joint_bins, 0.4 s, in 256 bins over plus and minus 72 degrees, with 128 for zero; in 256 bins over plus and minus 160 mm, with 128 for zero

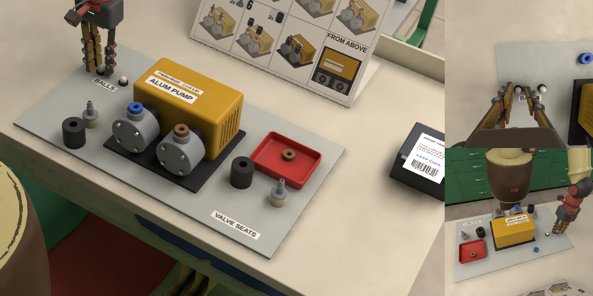R joints -14 32 35 78 0 34 12, 622 152 835, -1 0 -100, 5 -100 0, 28. Torso joints 270. Camera -322 -680 1880, 61 33 -72, 55 -83 9

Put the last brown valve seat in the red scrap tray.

129 123 127 131 128 131 128 74 128
